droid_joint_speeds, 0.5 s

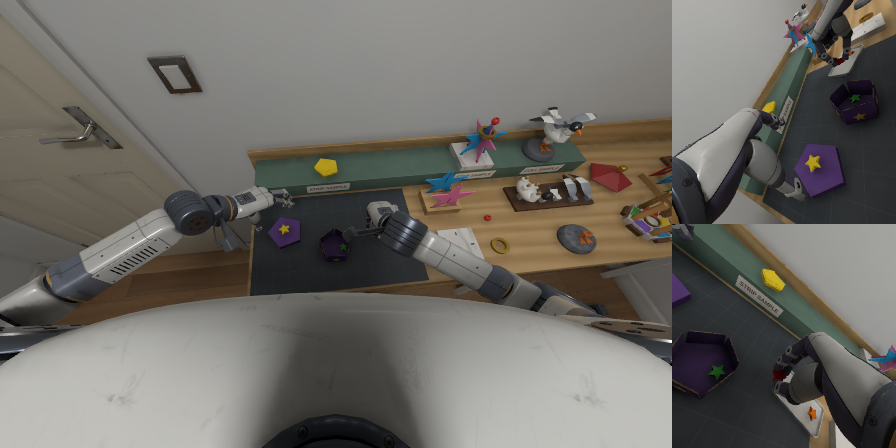R joints 16 36 -54 130 2 -85 58, 406 -106 87, 3 0 -100, 100 9 3, 11, tips 15 31 124, 25 57 126, 6 58 125, -10 42 57, -22 41 52. L joints 8 60 -35 124 55 -37 -4, 430 174 116, 16 -18 -97, -64 73 -24, 96, tips 15 12 123, 23 -105 125, 6 -106 125, -9 -40 66, -21 -39 59. Torso joints 779. Base. Head 0 62. Camera 114 0 671, 46 0 -89, 0 -100 0

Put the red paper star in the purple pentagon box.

[0.15, -0.08, -0.23, -0.02, 0.21, 0.22, -0.41, 1.00, 0.002, 0.001, 0.001, -0.002, -0.002, -0.001, 0.000, 0.000, 0.000, 0.000, 0.000, 0.000, 0.000, 0.000, 0.000, 0.00, 0.00, 0.00, 0.00, 0.00, 0.00, 0.00, 0.00, 0.000, 0.000, 0.000, 0.000, 0.000, 0.000, 0.000, 0.000, 0.000, 0.000, 0.000, 0.000, 0.000, 0.000, 0.000, 0.001, 0.000, 0.000, 0.000, 0.00, 0.00]
